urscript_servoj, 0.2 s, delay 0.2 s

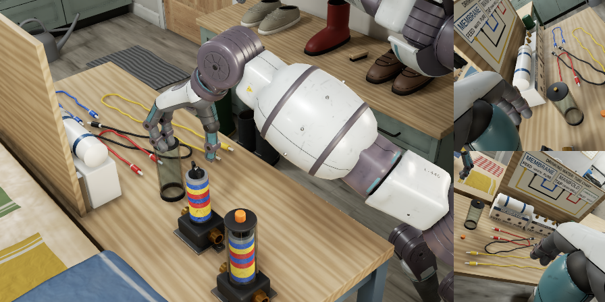R joints 149 86 -61 132 -83 108 -127, 450 -400 344, 0 0 -100, 99 -16 0, 119, tips 21 -14 152, 30 130 154, 6 130 155. L joints 124 23 -64 85 83 -79 4, 820 -67 221, 1 0 -100, -56 83 0, 76, tips 21 -9 153, 30 -106 154, 6 -106 154. Torso joints 319. Camera 1127 786 859, -34 -74 -59, -89 45 -5
servoj([2.5994, 1.5086, -1.0562, 2.2956, -1.4499, 1.8769, -2.2249]) # right
rq_move(0) # right
set_thumb([0.021, -0.014, 0.152]) # right
set_index([0.030, 0.130, 0.154]) # right
set_middle([0.006, 0.130, 0.155]) # right
servoj([2.1561, 0.4028, -1.1153, 1.4776, 1.4553, -1.3727, 0.0674]) # left
rq_move(92) # left
set_thumb([0.021, -0.009, 0.153]) # left
set_index([0.030, -0.106, 0.154]) # left
set_middle([0.006, -0.106, 0.154]) # left
set_torso([0.319])

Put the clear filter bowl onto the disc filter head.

servoj([2.6033, 1.5063, -1.0528, 2.2922, -1.4473, 1.8809, -2.2253]) # right
servoj([2.2236, 0.3208, -1.1990, 1.4934, 1.2878, -1.3902, 0.4647]) # left
rq_move(91) # left
set_index([0.030, -0.106, 0.155]) # left
set_torso([0.316])
